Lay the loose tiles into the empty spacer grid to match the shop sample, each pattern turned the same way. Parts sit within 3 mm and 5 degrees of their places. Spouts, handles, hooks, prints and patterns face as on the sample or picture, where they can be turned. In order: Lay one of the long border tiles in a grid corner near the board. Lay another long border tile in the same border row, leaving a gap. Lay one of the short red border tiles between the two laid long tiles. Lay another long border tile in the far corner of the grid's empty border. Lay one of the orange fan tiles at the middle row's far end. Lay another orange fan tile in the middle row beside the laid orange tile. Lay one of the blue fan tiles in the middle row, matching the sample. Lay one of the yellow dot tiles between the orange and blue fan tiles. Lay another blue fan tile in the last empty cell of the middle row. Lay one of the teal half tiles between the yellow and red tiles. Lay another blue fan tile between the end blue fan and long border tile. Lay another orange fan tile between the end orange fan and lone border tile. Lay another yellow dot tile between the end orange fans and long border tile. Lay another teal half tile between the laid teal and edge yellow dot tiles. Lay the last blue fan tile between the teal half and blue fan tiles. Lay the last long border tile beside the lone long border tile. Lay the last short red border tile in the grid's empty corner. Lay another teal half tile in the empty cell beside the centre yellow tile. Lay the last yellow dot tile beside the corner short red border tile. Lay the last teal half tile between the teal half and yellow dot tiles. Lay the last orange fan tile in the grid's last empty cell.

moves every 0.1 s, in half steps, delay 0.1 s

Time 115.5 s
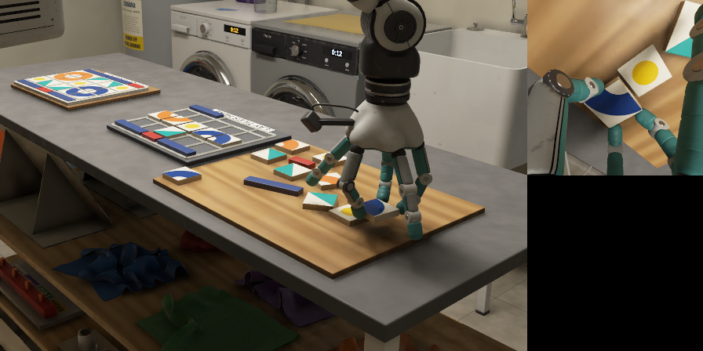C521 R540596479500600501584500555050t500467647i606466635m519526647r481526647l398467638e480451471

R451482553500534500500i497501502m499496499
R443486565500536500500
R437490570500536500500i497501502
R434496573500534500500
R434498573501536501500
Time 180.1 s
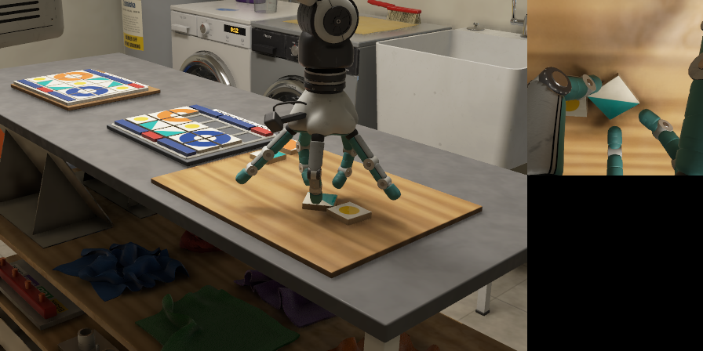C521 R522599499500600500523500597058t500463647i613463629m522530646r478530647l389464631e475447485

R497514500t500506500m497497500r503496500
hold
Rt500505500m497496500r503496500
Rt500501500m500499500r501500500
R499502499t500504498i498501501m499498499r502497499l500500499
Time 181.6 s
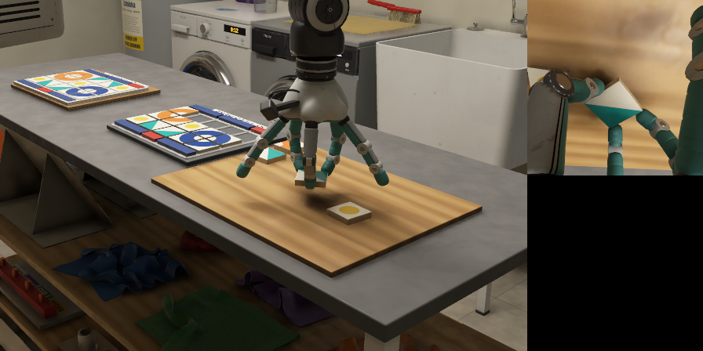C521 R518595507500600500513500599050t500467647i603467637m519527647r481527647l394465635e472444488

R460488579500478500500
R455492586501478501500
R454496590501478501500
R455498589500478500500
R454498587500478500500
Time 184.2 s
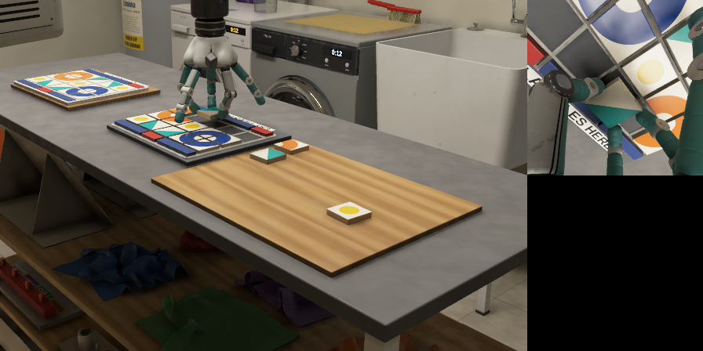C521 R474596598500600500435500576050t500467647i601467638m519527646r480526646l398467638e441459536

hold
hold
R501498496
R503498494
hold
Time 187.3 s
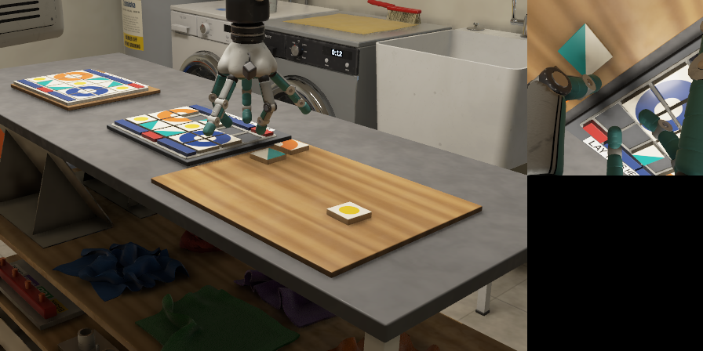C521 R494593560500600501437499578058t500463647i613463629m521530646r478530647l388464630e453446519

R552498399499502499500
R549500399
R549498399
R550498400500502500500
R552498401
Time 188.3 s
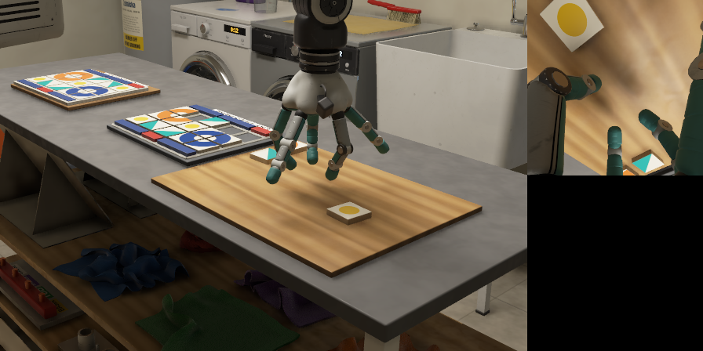C521 R521594507500600501439499579058t500463647i613463629m521530646r478530647l387463629e471444490

R540506418500502500500
R532508435
R523506452499502499500
R512504472
R506502486
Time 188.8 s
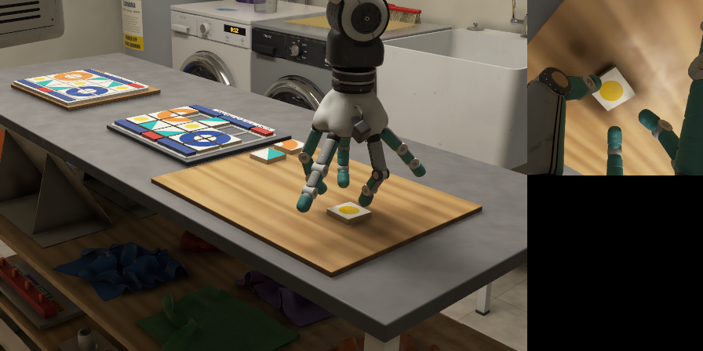C521 R531596490500600501440499580058t500463647i613463629m521530646r478530647l387463629e477447479

R500500494
hold
hold
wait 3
R496498501
R494498503
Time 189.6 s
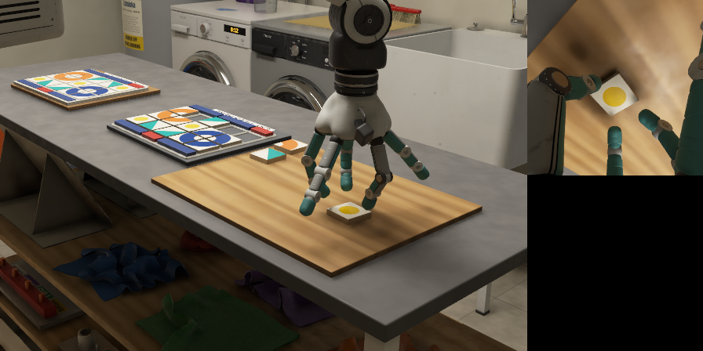C521 R531596489500600500440500580058t500463647i613463629m521530646r478530647l387463629e477448478

hold
hold
hold
R499512499
R499526499
R497530500
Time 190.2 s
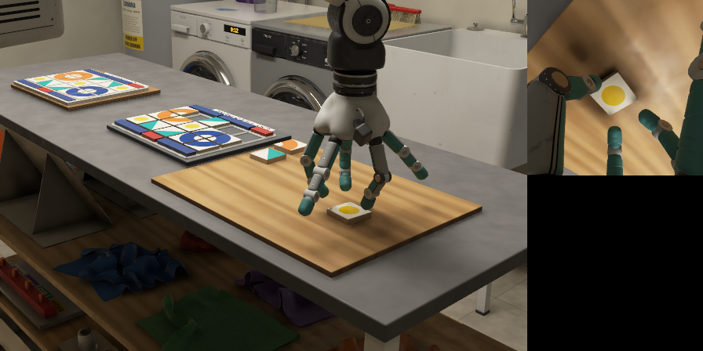C521 R531597489500600500440500580058t500463647i613463629m521530646r478530647l387463629e478448478

R497522500t500503499m499499500r502498499
R500512500t500506499m497496500r504495499
R499506499r504496500
Rt500505500m497496500r503496500
Rt500501500m500499500r501500500
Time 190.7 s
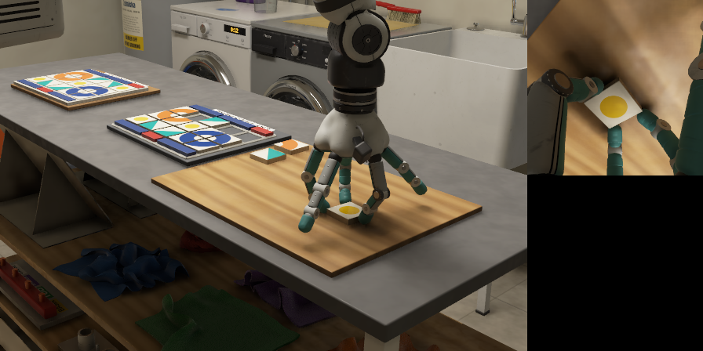C521 R531603489500600500440500580051t500467647i613463629m520528647r480527647l387463629e480452479

Rt500503499i499501501m499498499r502498499l502501502
Ri497501503l506502505
R496500499t500504499i496501504m498497499r502496499
R496490499i495501504l506502505
R496478501l505502504
R494468508
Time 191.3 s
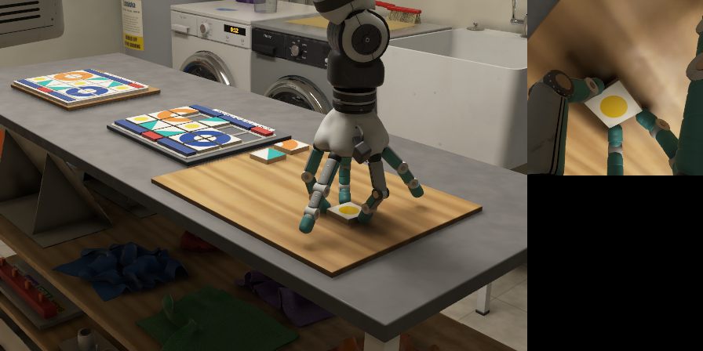C521 R531602489500600500440500580050t500467647i609464633m519527646r481527647l393465634e479452478

R490468515i496501503l504501503
R486472528
R478476541i496502503
R473480555500498500500
R467484566
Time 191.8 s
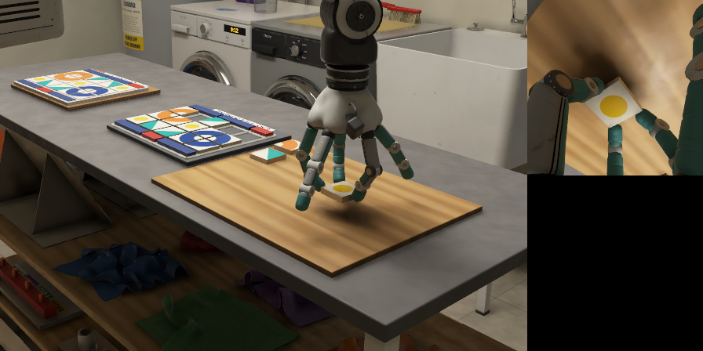C521 R529595495500600500440500580050t500467647i604466637m519527646r481527647l398467637e476446482

R463488576501498501500
R460492584501498501500
R458496589500498500500
R458496589500498500500
R457496587
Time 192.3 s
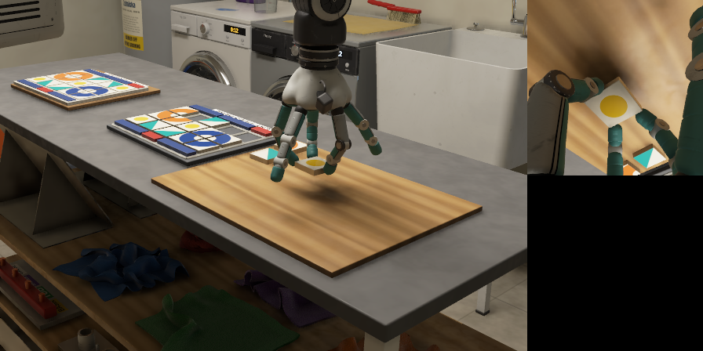C521 R519593516500600500439500579050t500467647i602467638m519527646r481527647l398467638e470444494

R458498586503498500500
R460498587
R460498587500498500500
R458498589500496500500t500505498i499500501m500498500r500496499
R457498587
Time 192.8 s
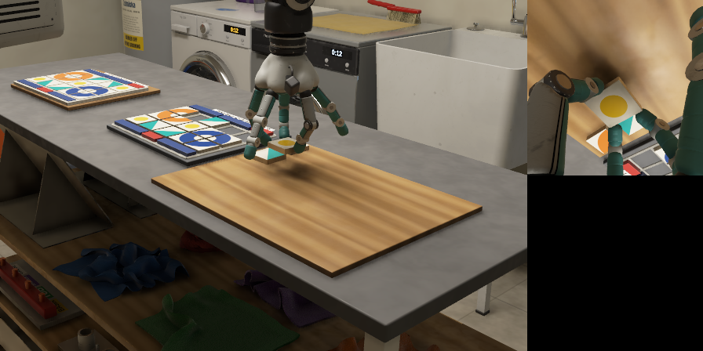C521 R508593540500600500437500578050t500467647i602467638m519527646r481527647l398467638e463445507

R460498587
R460500584501498501500
R462502582
R465504576500498500500
R471506565501498499500
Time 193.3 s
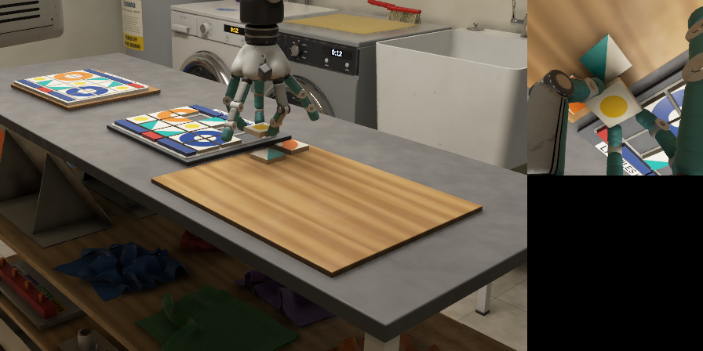C521 R498593563500600500436500577050t500467647i602467639m519527647r480526647l398467638e456449519

R474508553
R480508539501498501500
R486508528
R491506517
R496502507
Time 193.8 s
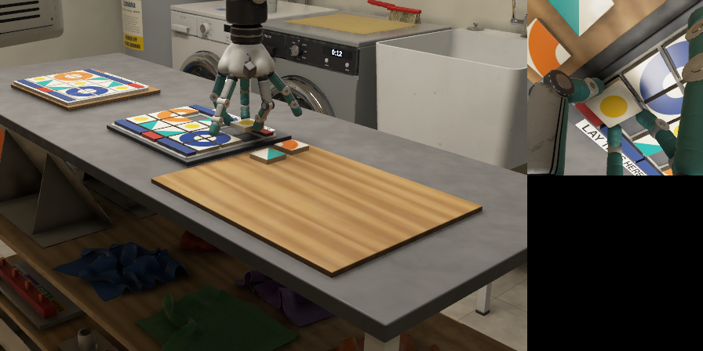C521 R492596577500600500435500576050t500467647i601467639m519527647r480526647l398467638e452454526

R499500501
hold
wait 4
R501498496
R503498494
hold
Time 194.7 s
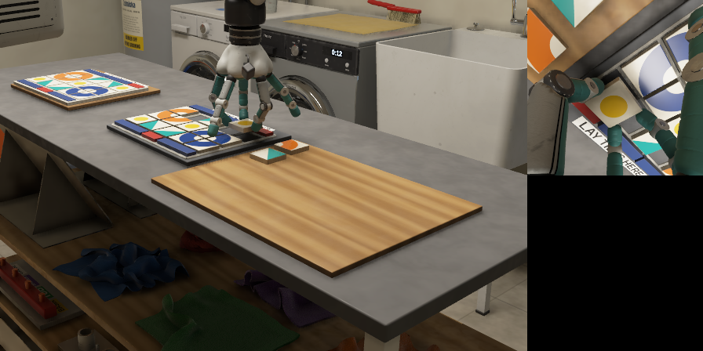C521 R491596578500600500435499576050t500467647i601467639m519527647r480526647l398467638e451455526

hold
hold
R500506500
R500514500t500503499r501497499
R500518500t500501500m500499500r500499500
R501514499t500499500m500501500r500501500
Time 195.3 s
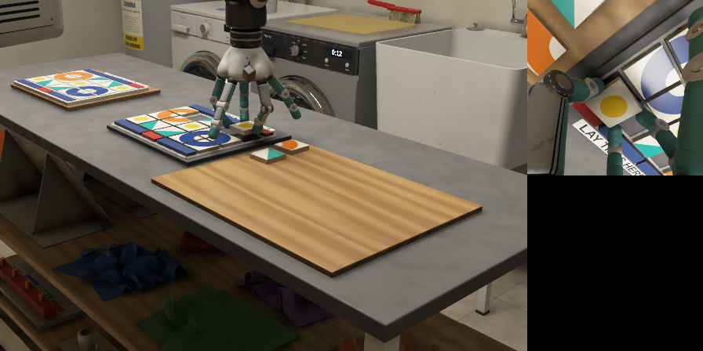C521 R491598578499600500435499576050t500467647i601467639m519527647r480526647l398467638e452456527

R500510497m501501500r499501500
Rt500499500m501501500
Rm501501500r499501500
Rt500497500i505498496m502502500r498503500l495499497
Ri508497494l492498494
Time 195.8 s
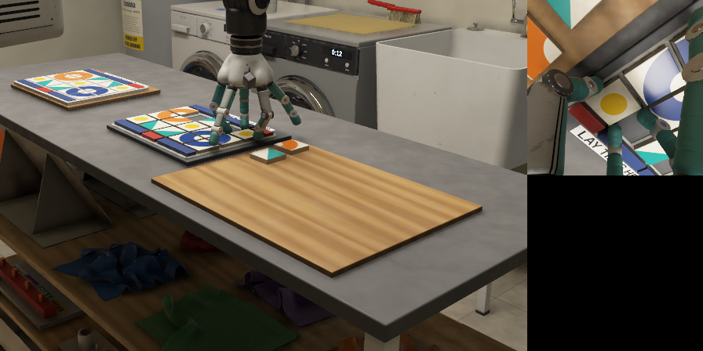C521 R491601578499600500435499576053t500465647i601467639m520528647r479528647l398467638e452458527

Ri509497493l492498494
Ri507498494l495498495
R499486499
R501472496l496499496
R504470484501498499500i503499497l498499498
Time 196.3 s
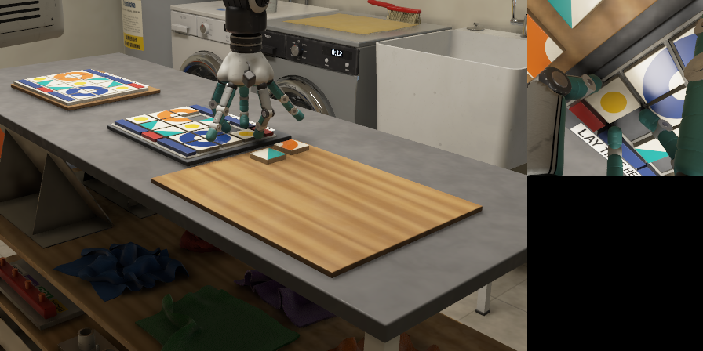C521 R491599578500600500435499576058t500463647i610464632m522530647r478530647l391465633e452457527

R510478468
R520482446
R526486427l496499496
R531494414499498501500
R531502414
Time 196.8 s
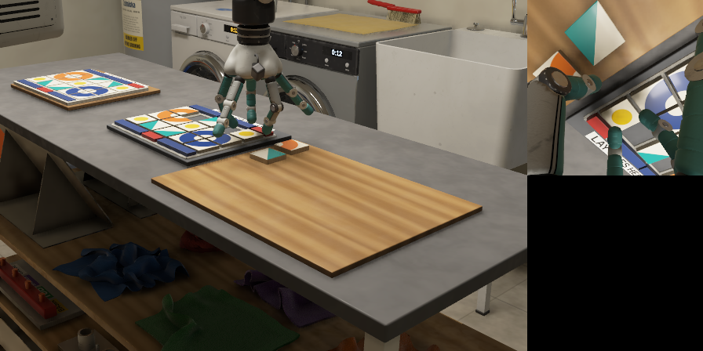C521 R496594566500600501434499575058t500463647i611464631m522530647r478530647l391465633e454450521

R525508428l498499498
R519508448
R512504466
R506502480l496499496
hold
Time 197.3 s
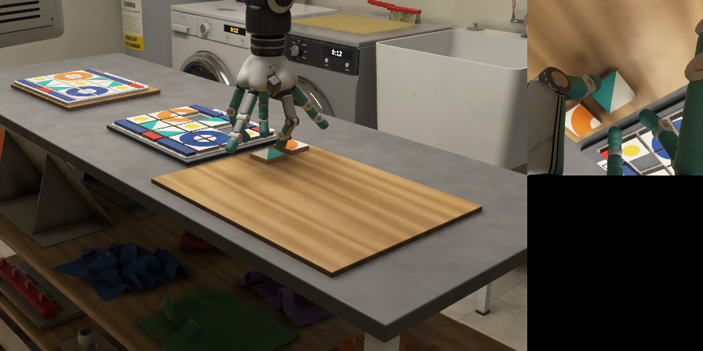C521 R501596551499600500433499575058t500463647i611464631m522530647r478530647l391464633e460448514

hold
Rl498499498
hold
R499500499
R500514500l496499496
R499528501501498499500
R499530501
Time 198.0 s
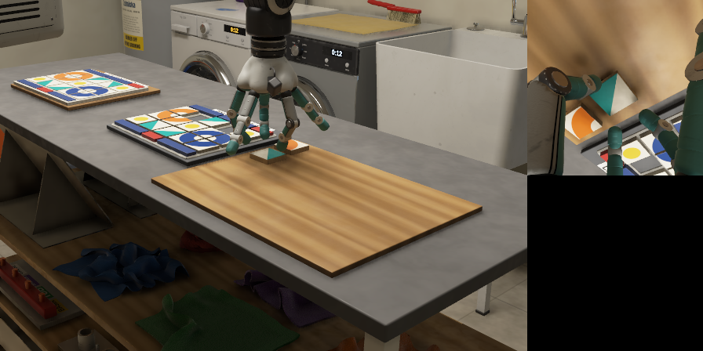C521 R502597551500600500433500574058t500463647i611464631m522530647r478530647l391464633e460449514

R499524499t500503500m498498500r502498500
R499512499500500500500t500506500m497495500r504495500
R499506499m497495500
R499502499t500506500m497495500r504495500
Rt500503499i501500498m499498499r501498499
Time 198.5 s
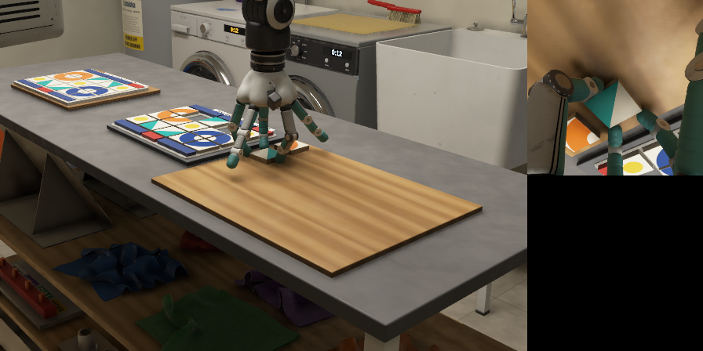C521 R502602551500600501433500574051t500467647i611464631m520527647r480527647l391465633e462453516

Rt500505498i499500500m498497498r502497498l499499499
Ri498501502l501500500
R499500499t500504498i498500501l501500501
R499490499r501497499l501501501
R499478499i499500500
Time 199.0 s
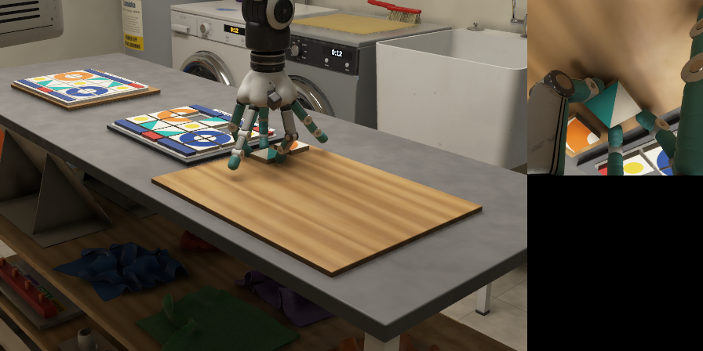C521 R502603551500600500433500574050t500467647i607465634m519527646r481527647l393465634e462453516

R496468507
R489468517
R481470532500502500500l501500501
R474476545
R467480563
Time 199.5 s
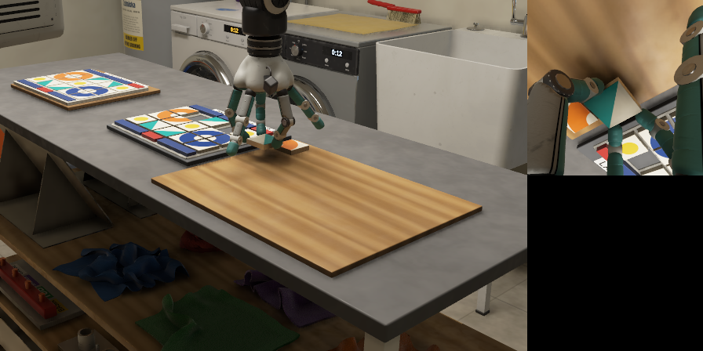C521 R499596555500600501433500574050t500467647i602466638m519527646r481527647l393465634e458448516

R460486573500502500500
R457492582
R455500583
R460506576501502501500
R465508562
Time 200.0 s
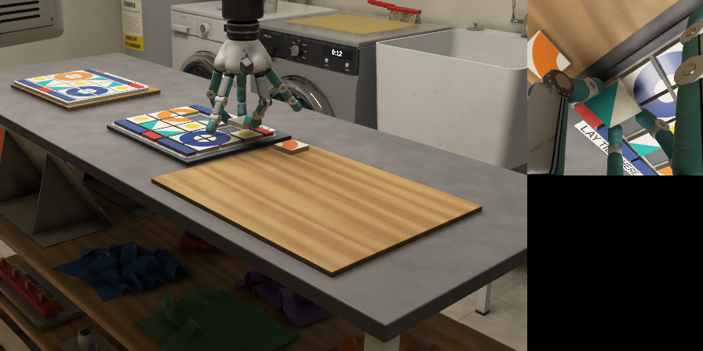C521 R489594575500600500434500575050t500467647i602466638m519527646r481527647l394465635e450451525

R474508545m500497500
R483508531500502500500
R490506518
R496502510
R499500501
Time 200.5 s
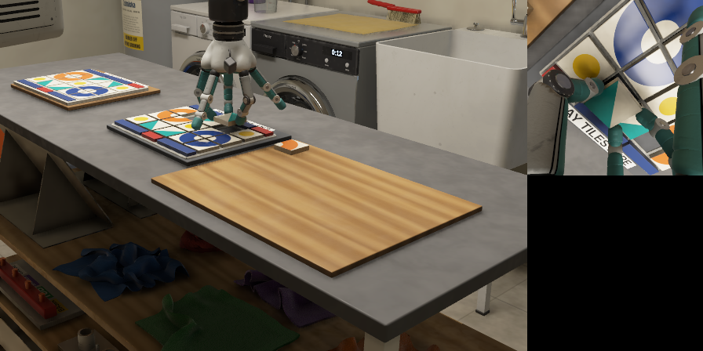C521 R483596587500600500435500576050t500467647i602466638m520527647r481527647l394465635e446456531

hold
hold
R501504499
R501510499t500503499i504499497m499498499r500497499
R501512499t500501500i501500499m500499500r500499500
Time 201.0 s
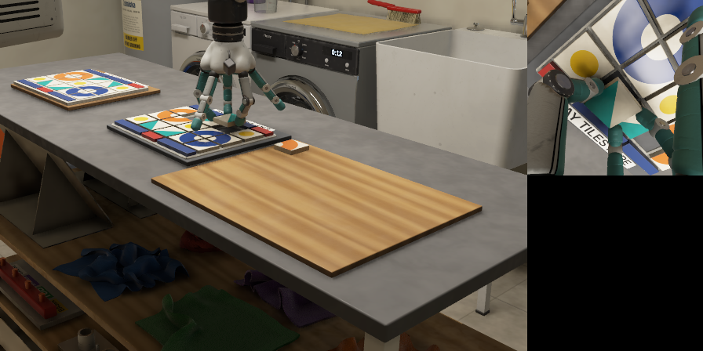C521 R483597588500600500435500576050t500467647i602466638m520527647r481527647l394465635e446457531

R500508497t500499500i501500500m500501500r500501500
Rm501501500r500501500
R500500497t500499500m501501500r499501500
Rt500499500m501501500r499501500
Rt500497500i504498497m502503500r498502500l497499498
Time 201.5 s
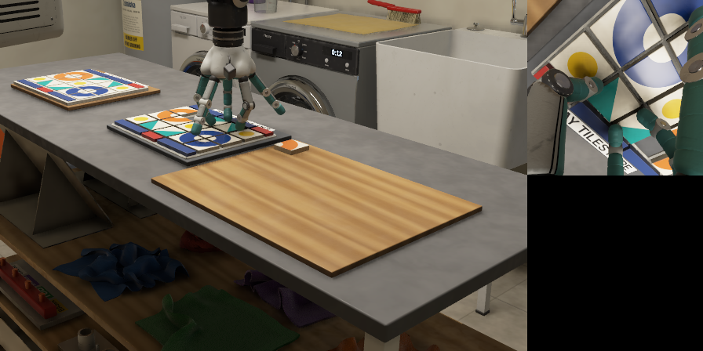C521 R483599588500600500435500576053t500466647i602467638m520528647r480528647l394465635e447459532

Ri507498494l496499496
Ri508498493l496499496
Ri505499496
R500486497i507498494l498499498
R501474496i506498495
R510472490l497499497
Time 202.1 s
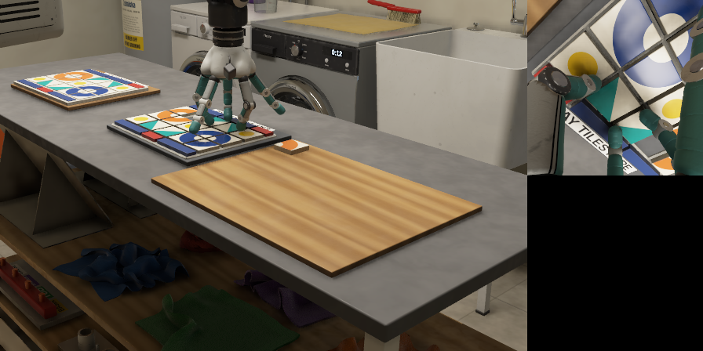C521 R483598588500600500435500576058t500463647i609465633m522530647r479530647l394466635e447458532

R523480480
R540486466
R556490454
R570494440500498500500
R578498434
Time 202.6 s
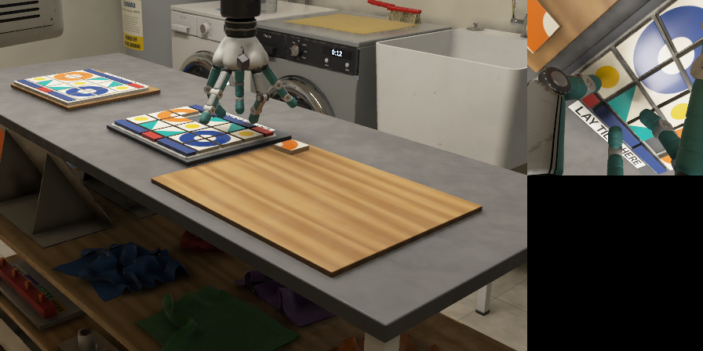C521 R491594582500600500435500576058t500463647i613464629m522530647r479530647l395466636e450455527

R577504436500498500500
R570508443500498500500
R553508454
R540506466
R524504479
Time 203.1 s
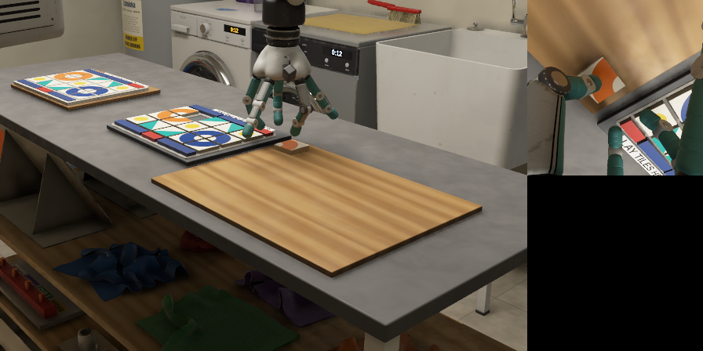C521 R509595567499600500434499575058t500463647i613464629m522530647r479530647l395466636e460456519

R511502489
R503500494
hold
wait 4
R497498500
hold
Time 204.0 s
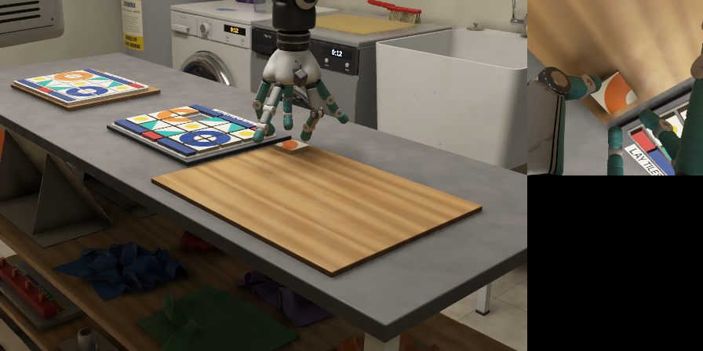C521 R513596564500600500434500575058t500463647i613464629m522530647r479530647l395466636e462457518

hold
hold
R500514497500498500500
R500528497
R500532497
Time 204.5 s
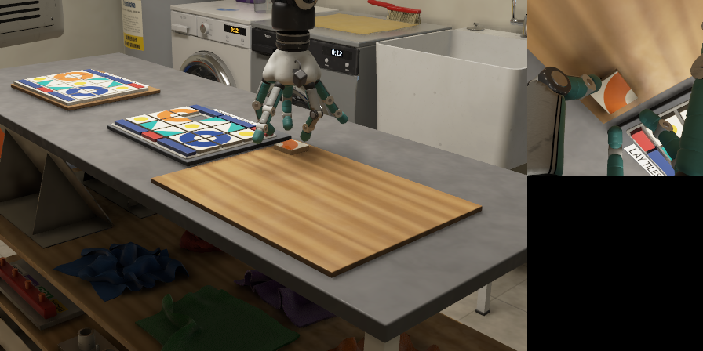C521 R513597564500600500433500575058t500463647i613464629m522530647r479530647l395466636e462458518

R500524500t500502500m498498500r501498500l492497493
R499512499t500506500m496495500r503496500
R499504499r503496500
Rt500506500m496495500r503496500
Rt500501499m499498499r500499499
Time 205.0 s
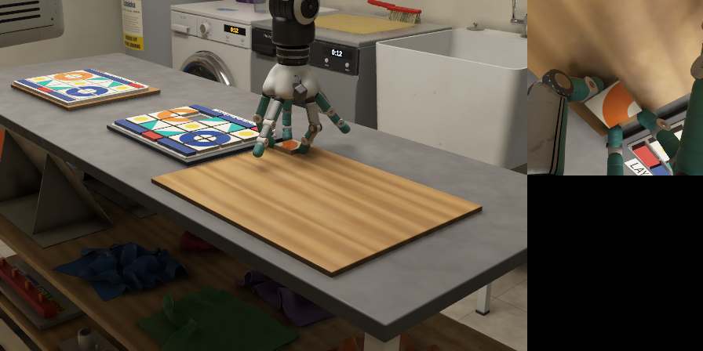C521 R513602564500600500433500574052t500467647i613464629m520528647r480527647l388464630e464462519

Rt500504498i498500501m497496498r502497498l501501501
Ri496501503l503501503
R500500497t500505499i494502505l504502504
R500490497i495502504m498497499l504501504
R499478499
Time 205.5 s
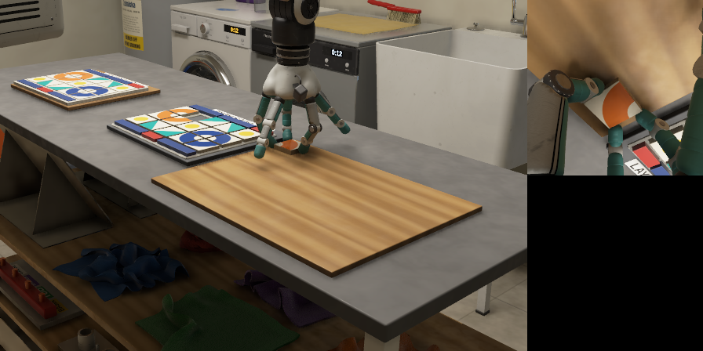C521 R513602564500600500433500574050t500467647i608465633m519527647r481527646l390464632e464462519

R493468504i495502504
R484466510
R476470521r501497499l502501501
R467476529
R454480539i499500501m499496499l502501502
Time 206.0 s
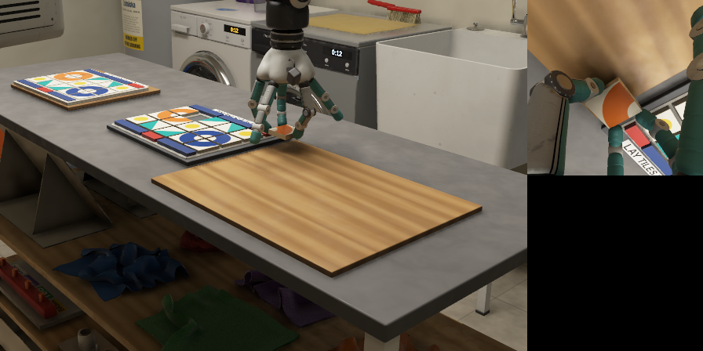C521 R509595568500600500433500574050t500467647i603467637m519527647r481527646l394465635e461457519

R447484546l504501503
R439488555
R433492560t500505498l501500501
R430494563501502501500m499497499l501500500
R430498563
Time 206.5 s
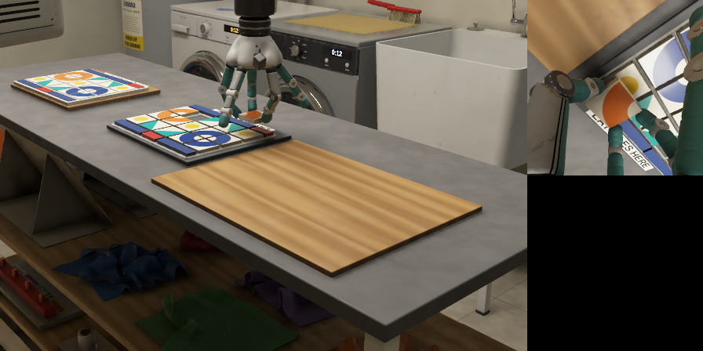C521 R494593582500600500433500574050t500467647i602467638m519527647r481527646l397466637e452455526

R429500562l499500499
R430500560500500500500l501500500
R434502559
R440506553r500496499
R449506545
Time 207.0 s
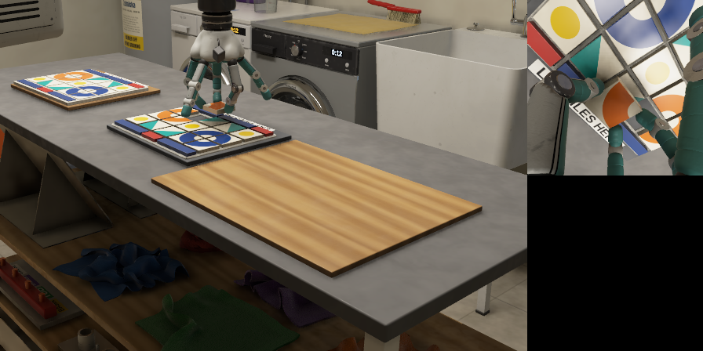C521 R475593599500600500434500575050t500467647i602467638m519527647r481527646l399467638e442458534

R456506538
R466508528
R477508520503502500500
R486506511
R493502504
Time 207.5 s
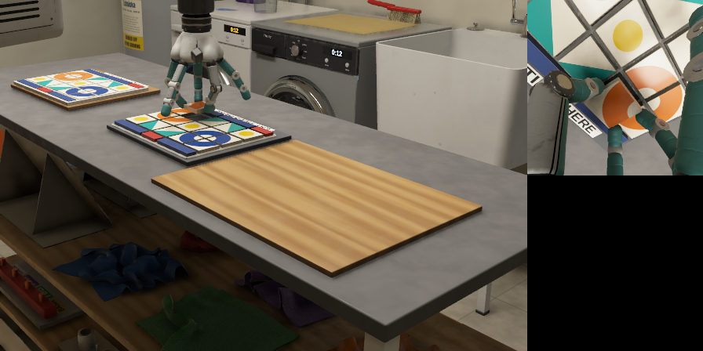C521 R466596607500600500435500576050t500467647i602467638m519527647r481527646l399467638e436462539

hold
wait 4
R503498497
hold
hold
hold
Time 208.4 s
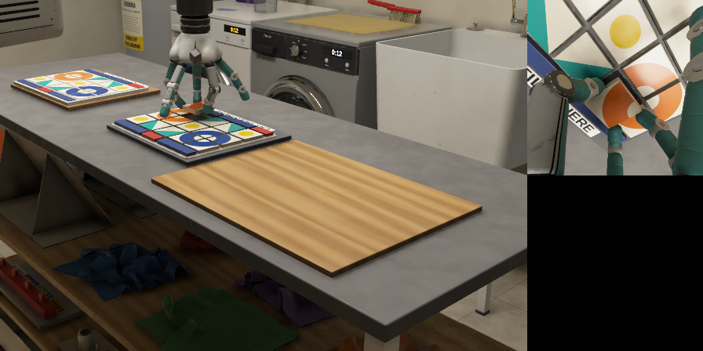C521 R465596608500600501435499576050t500467647i602467638m519527647r481526646l399467638e436463540

R500504497
R500510497500498500500t500504499m500497500r501498500
R500510497t500501500m500499500r500499500
R501506499t500499500m500501500r499500500
R500504497r499500500
R500502497t500499500m501501500r499501500
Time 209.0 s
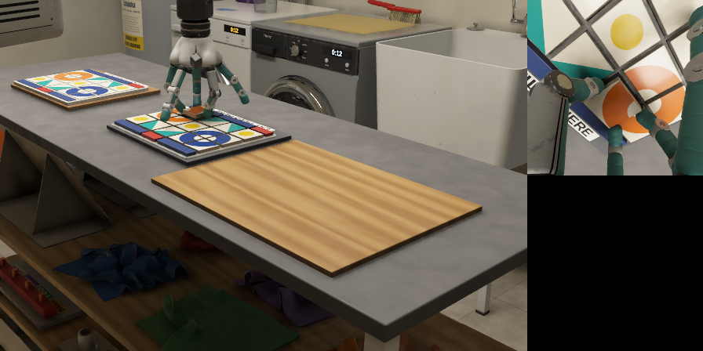C521 R465599608500600501434499575051t500466647i602467638m519527647r480527647l399467638e436465540

R500500497
Rt500496500i503499498m502502500r498503500l497499498
Ri505498496r499502500l494498496
hold
hold
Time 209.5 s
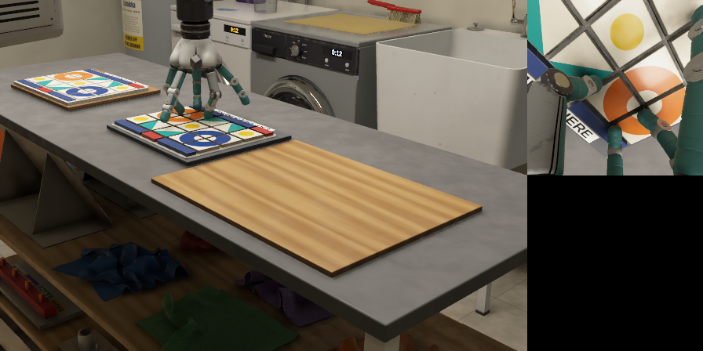C521 R465599608500600501434499575056t500463647i604466636m521529647r479529647l397466637e436465540

Rl499500499
Rt500499500
R501496496t500499499
R501486496
R500470497i502500498m501501500r499501500l498499498
R499448493t500497500i504499497m503504500r497504500l496499497
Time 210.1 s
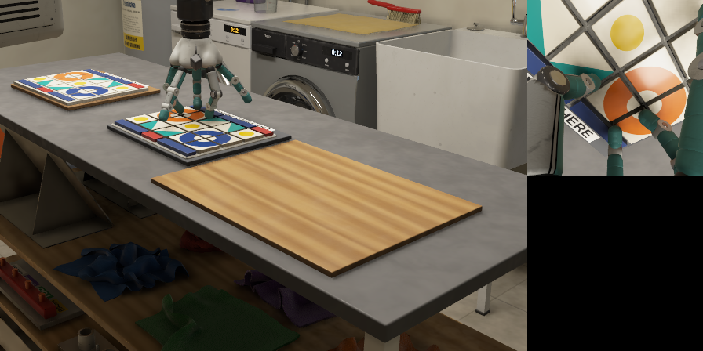C521 R466598608500600501434499575058t500462646i607465634m521530647r479529647l394465634e436464540

R497430489t500493501i505499496m505506500r495507500l495499497
R492414477t500490501m507508500r494509500l496499497
R486406466t500489500m507509500r493510500l497499498
R481406455t500489500i501499499m507510500r493510500
R478412449t500489500m507510500r493510500
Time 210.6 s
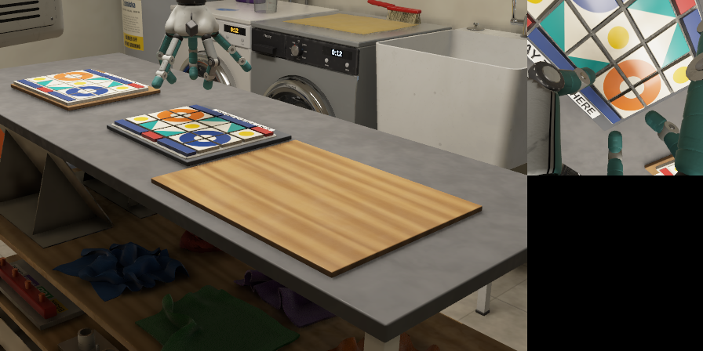C521 R464580604500600501434499575078t500452647i611464631m528538647r473538647l388464630e433448534

R479428450t500489500m507510500r493510500
R483446457t500492500i501500499
R489464469
R493478482r498502500
R497490489
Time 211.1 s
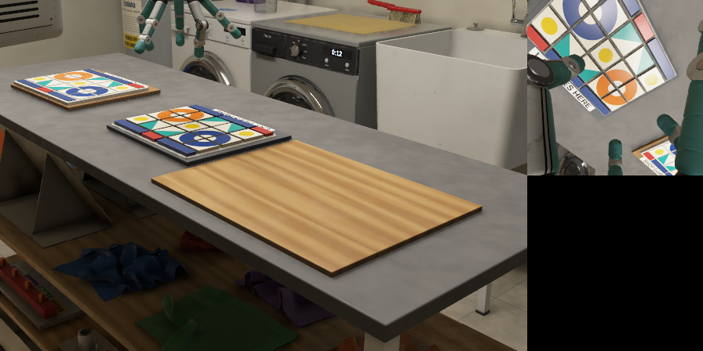C521 R459563593500600501434499575107t500438647i612464630m536550647r464550647l387463629e428432523

Ri502499498
hold
hold
Ri501500499
hold
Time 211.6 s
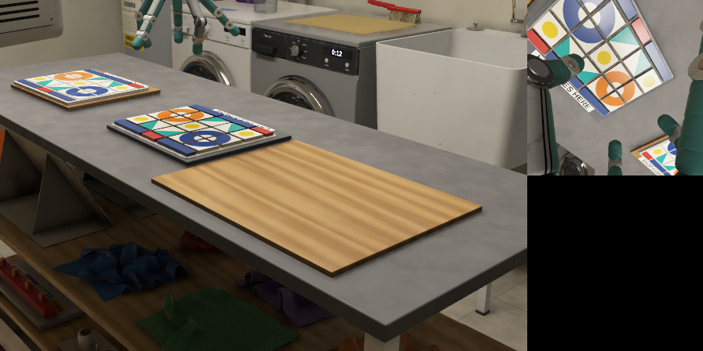C521 R458562592500600501434499575109t500437647i613463629m536550647r463551647l387463629e428431522

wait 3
Ri502499498
R500498497
hold
Ri501500499
hold
hold
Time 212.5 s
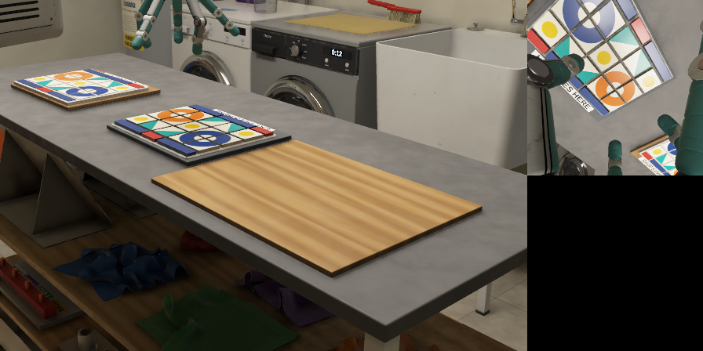C521 R458562592500600501434499575109t500437647i613463629m536550647r463551647l387463629e428431522

hold
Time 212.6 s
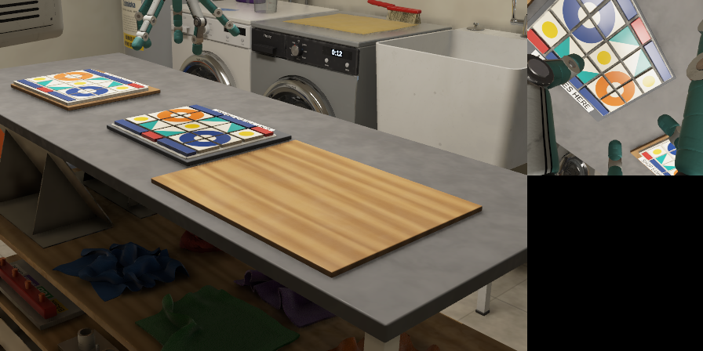C521 R458562592500600501434499575109t500437647i612464630m536550647r463551647l387463629e428431522

hold
hold
Ri502499498
done
